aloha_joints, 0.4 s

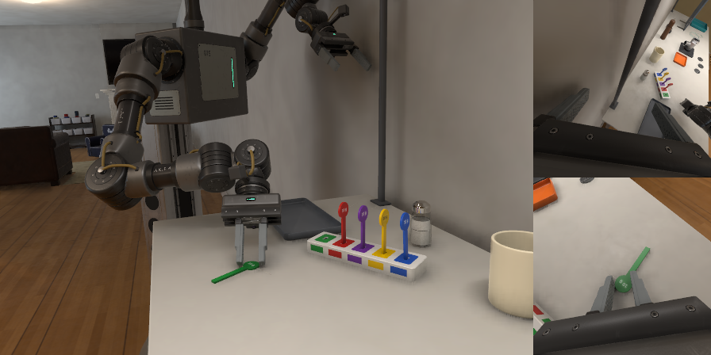R joints 13 41 -15 104 -11 -98 -90, 514 -538 17, 28 -65 -71, -92 -39 0, 29. L joints 144 2 -131 115 -27 -14 -6, 566 -26 359, 66 -38 -65, -48 -87 2, 110. Torso joints 770. Camera 849 -1117 315, -44 87 -22, 90 44 -5
[2.508, 0.027, -2.291, 2.006, -0.472, -0.241, -0.106, 1.00, 0.228, 0.714, -0.265, 1.809, -0.191, -1.707, -1.570, 0.26, 0.770]

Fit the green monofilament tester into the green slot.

[2.508, 0.028, -2.291, 2.005, -0.471, -0.241, -0.107, 1.00, 0.253, 0.682, -0.197, 1.886, -0.154, -1.777, -1.547, 0.21, 0.770]
